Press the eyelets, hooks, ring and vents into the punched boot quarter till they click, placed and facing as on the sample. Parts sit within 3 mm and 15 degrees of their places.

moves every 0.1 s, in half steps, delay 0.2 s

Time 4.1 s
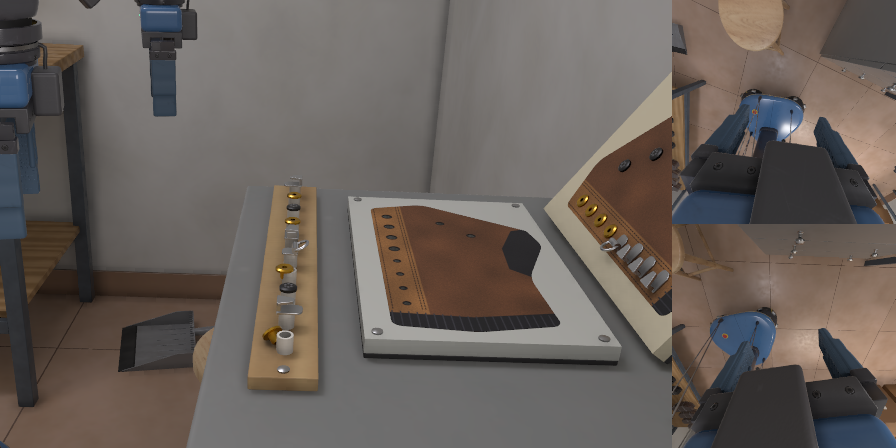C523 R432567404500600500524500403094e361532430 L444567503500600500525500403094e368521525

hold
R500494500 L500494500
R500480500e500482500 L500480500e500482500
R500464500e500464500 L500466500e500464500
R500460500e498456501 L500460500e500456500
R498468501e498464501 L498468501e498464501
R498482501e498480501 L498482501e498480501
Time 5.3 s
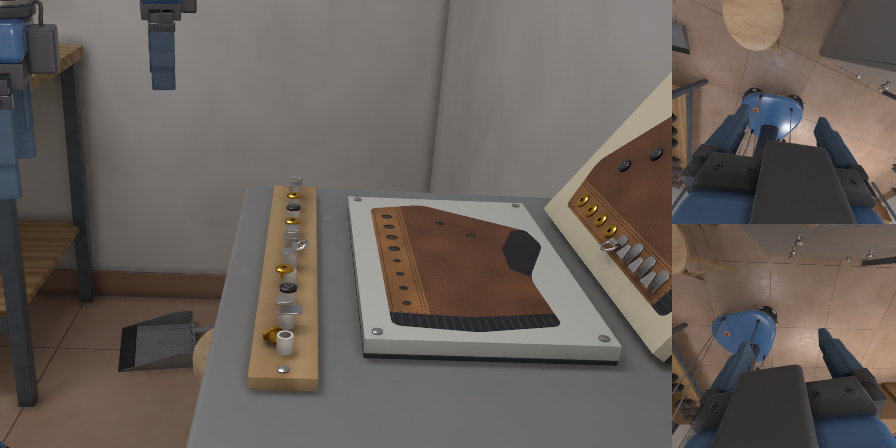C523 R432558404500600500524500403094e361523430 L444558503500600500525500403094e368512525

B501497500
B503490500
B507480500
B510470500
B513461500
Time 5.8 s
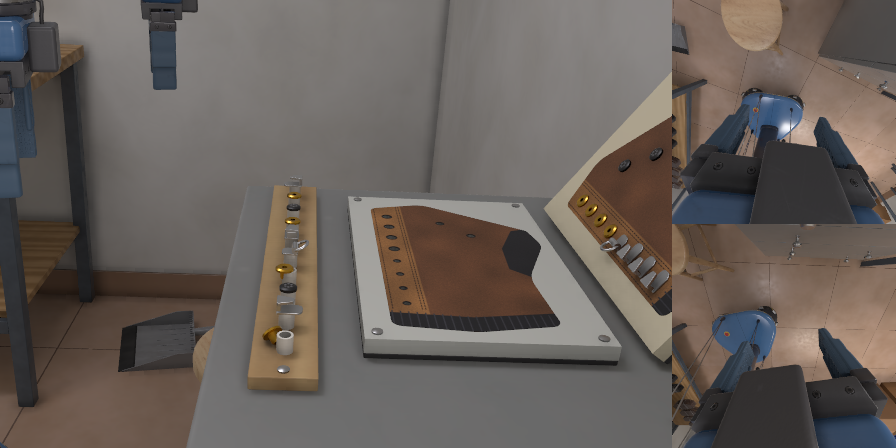C523 R434558402500600499524499403094e363523426 L445558501500600500525499403094e370512522

B515454500
B517448500
B518443501
B519440501
B520437500
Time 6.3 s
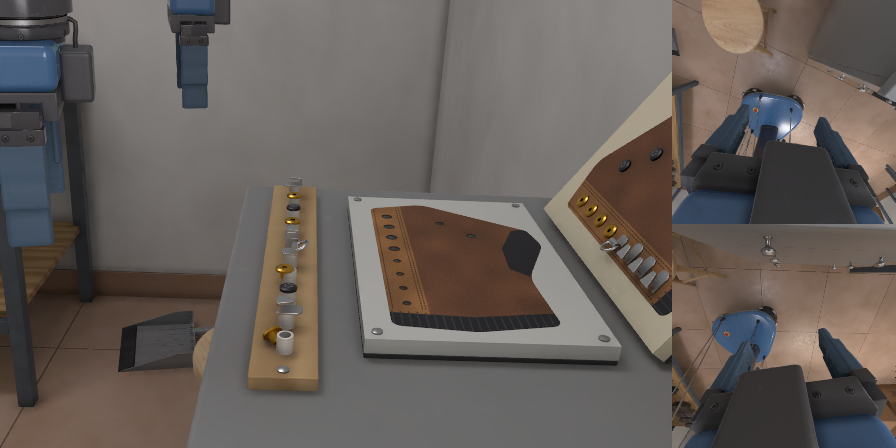C523 R449558378500600500525500403094e378523403 L461558477500600500525500403094e385512499

B521436500
B521437500
B520439500
B519442500
B517446501
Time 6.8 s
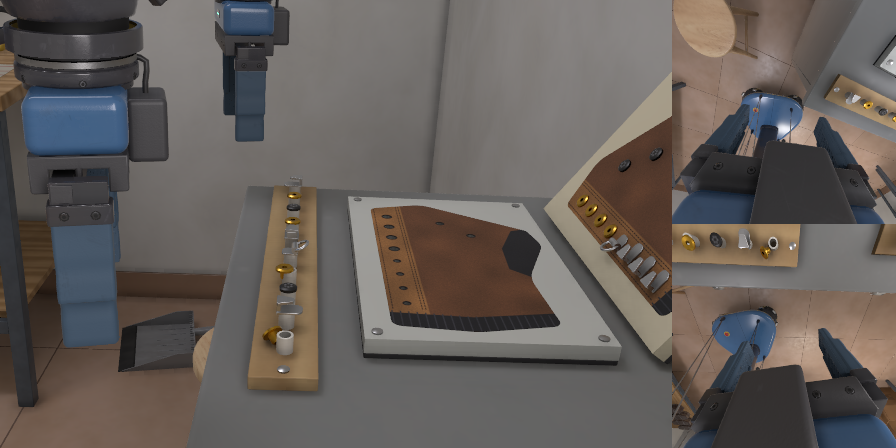C523 R469559347500600500525500403094e397523373 L480558446500600500525500403094e404512468

B515452501
R497496503 B513459500
B511467500
B508476500
L497498505 B505485500
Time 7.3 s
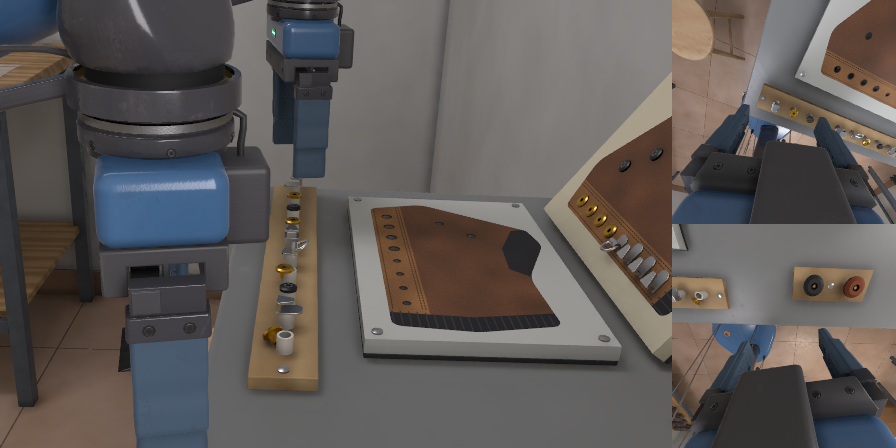C523 R483559324500600500525500403094e411523350 L494558423500600500525500403094e418512446

hold
hold
hold
hold
hold
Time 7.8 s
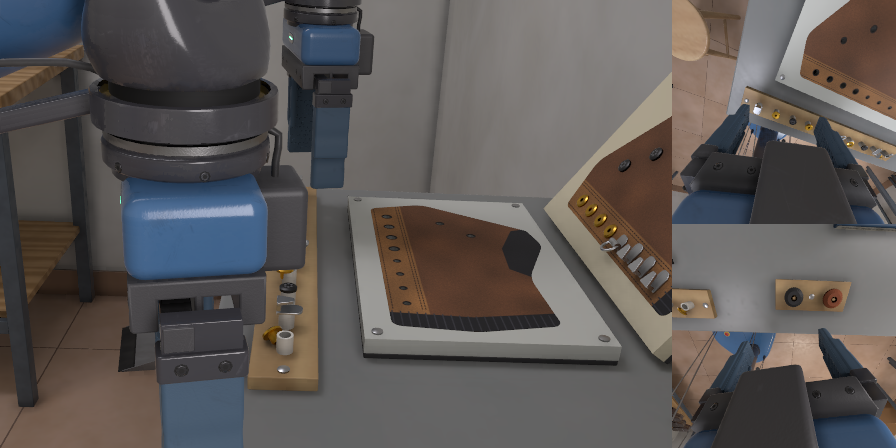C523 R485558322500600500525500403094e413523347 L496558421500600500525500403094e420512443

hold
R505504509500484500460 L501500510 B500500500
R505504528500466500460 L499500530
R507504552500452500460 L498500556
R509504571500442500500 L496500575
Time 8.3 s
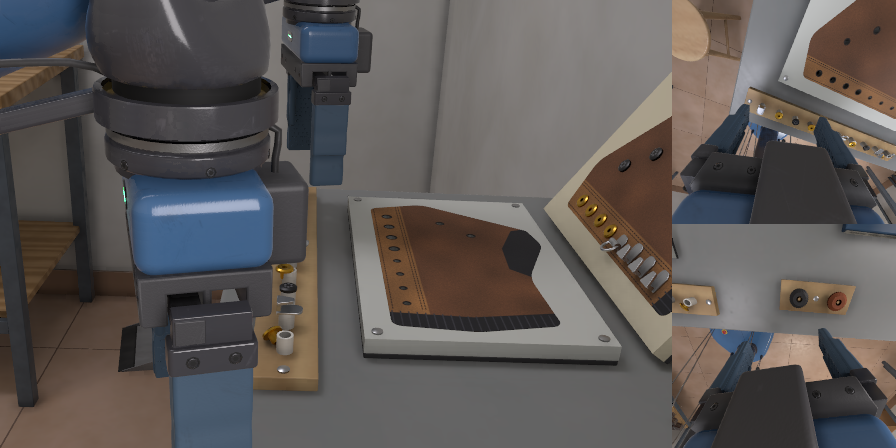C523 R486559324500600500537500407094e413524348 L496558423500600500525500403094e420513444

R513508584500434500460 L498500589
R516512592500430500460 L499500597
R517514595502428499463 L500500599
R519512593502428499500 L500502599
R516510585502432499500 L497500592
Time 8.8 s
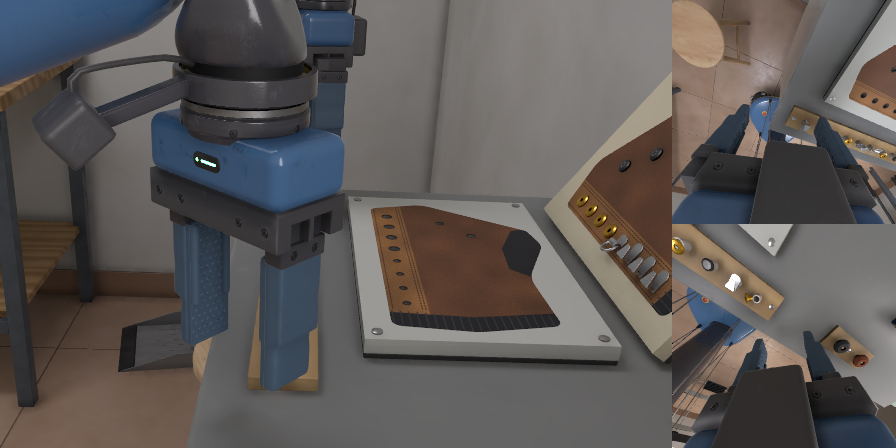C523 R490562347500600499584500446054e413524350 L496558448500600500525500403094e417514453

R513508576500438500500 L497500579
R510506556500448500500 L498500558
R506504536502460499500 L500500538
R503502516502478499500 L499498517
hold
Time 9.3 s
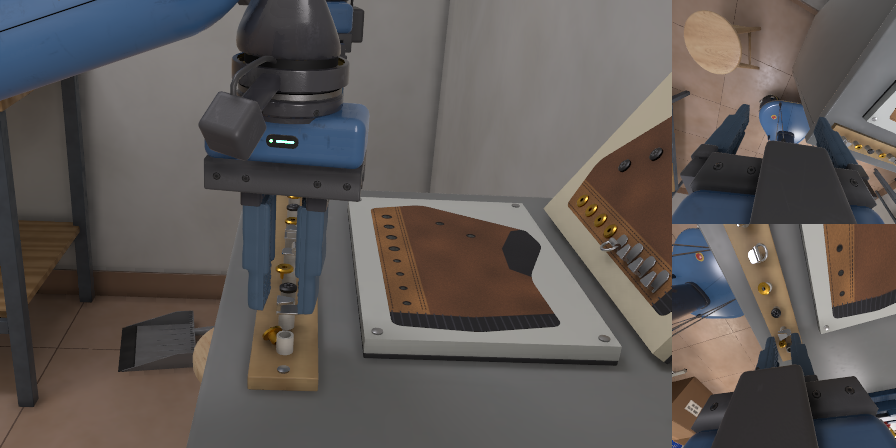C523 R493564365500600499600500497021e417523353 L496559467500600500525500403094e418514459

hold
hold
L500500500
hold
hold
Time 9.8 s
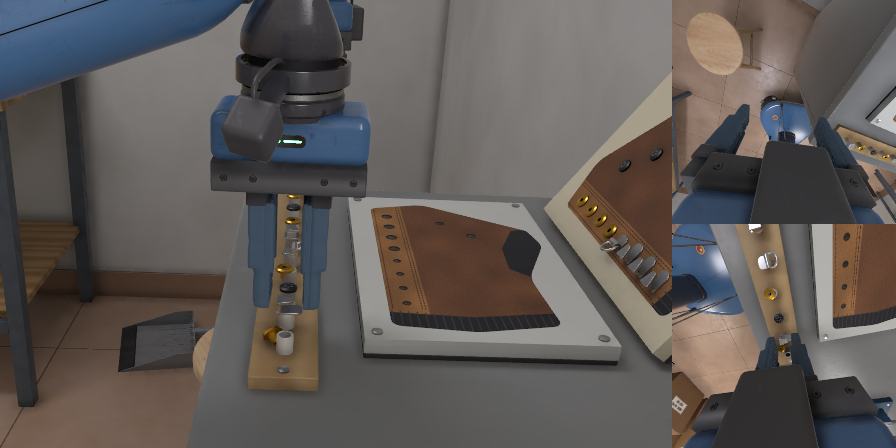C523 R494564365500600500600500500021e417523353 L496559467500600500525500403094e418514459

hold
hold
hold
hold
hold
hold
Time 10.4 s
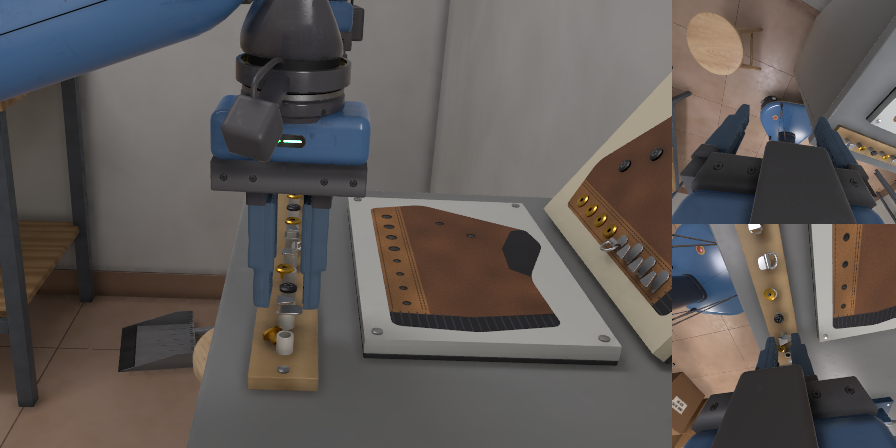C523 R494564365500600500600500500021e417523353 L496559467500600500525500403094e418514459

hold
R499502503
R499506504
R499508504
R499510503
R498508501
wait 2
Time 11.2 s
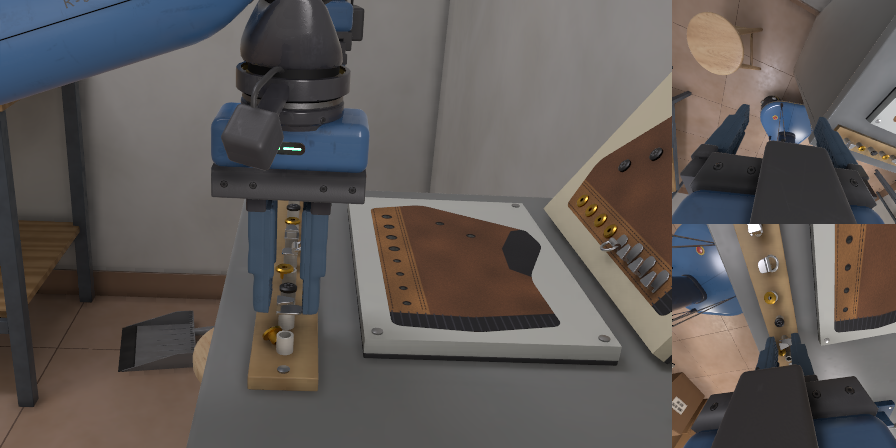C523 R494566366500600500600500500021e416523353 L496559467500600500525500403094e418514459

R500500500500500500479
hold
hold
hold
hold
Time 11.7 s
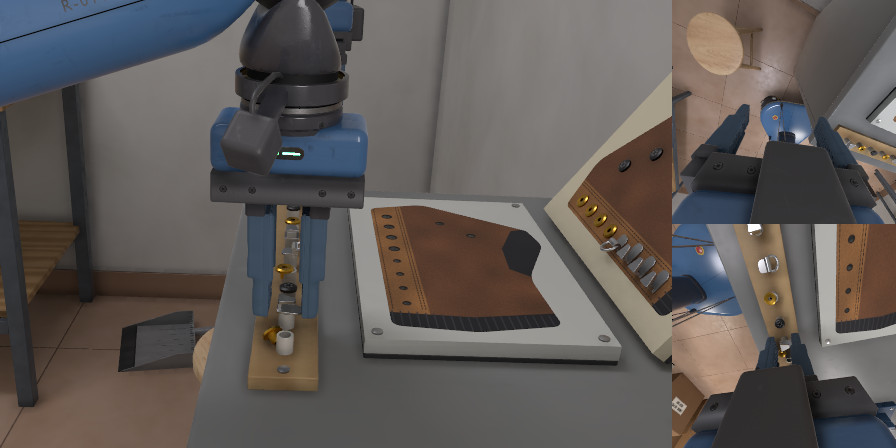C523 R494566366500600500600500500013e416523353 L496559467500600500525500403094e418514459

hold
R499498498
R499486498
R504472501
R522472508
R544482517
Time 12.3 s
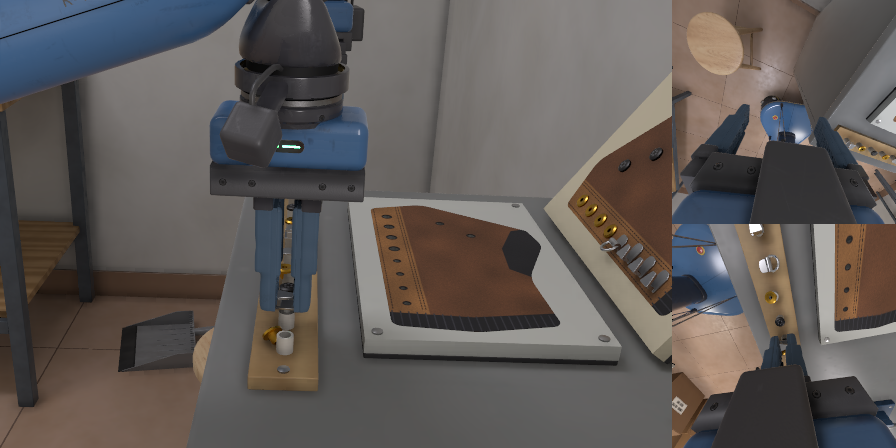C523 R494563366500600500600500500011e417523353 L496559467500600500525500403094e418514459

R563492525
R577498529
R570506527
R555510519
R533510510
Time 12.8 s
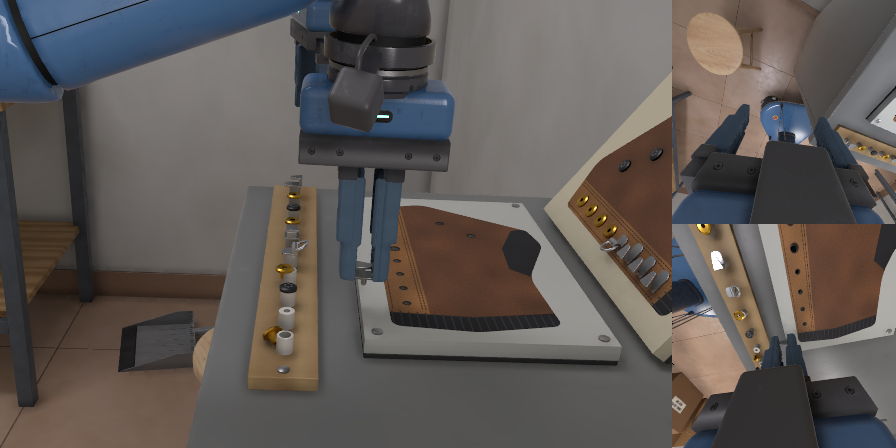C523 R510561372499600500600501500011e434519357 L496559467500600500525500403094e418514459

R515506506
hold
hold
hold
hold
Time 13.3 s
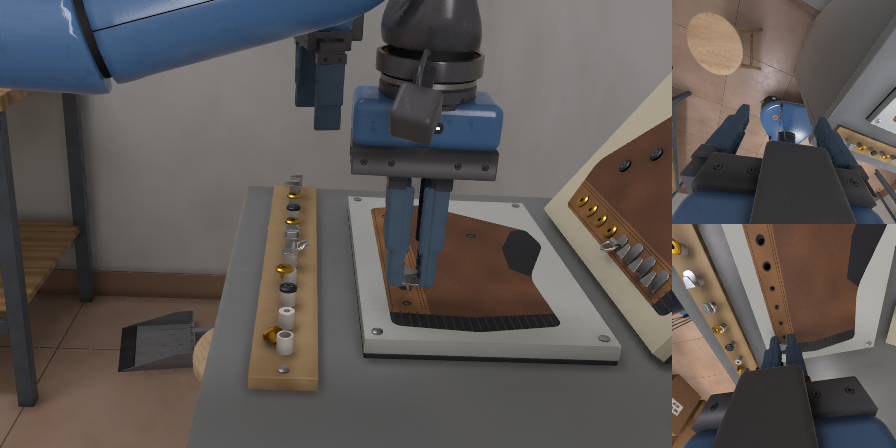C523 R515563374500600500600500500011e438517358 L496559467500600500525500403094e418514459

hold
R499508503500498500500
R499516503500496500500
R498516501
R498512501
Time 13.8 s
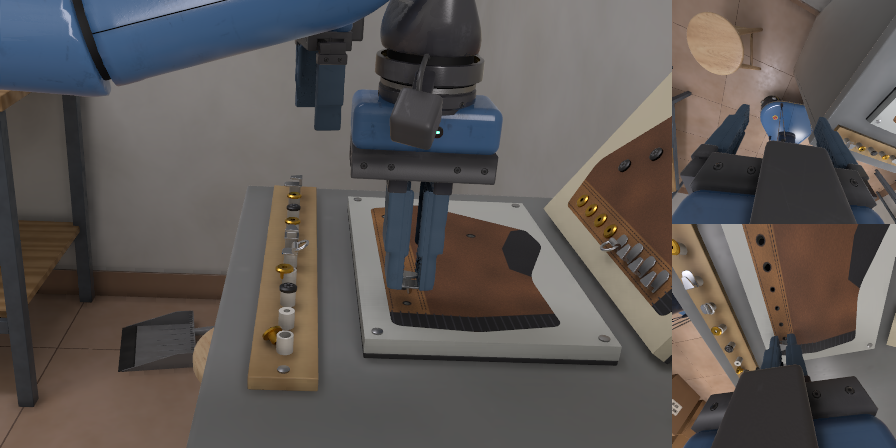C523 R515565374500600500600500501011e438517358 L496559467500600500525500403094e418514459

R498512501
R498516501
R501520502
R501524502
R499530503
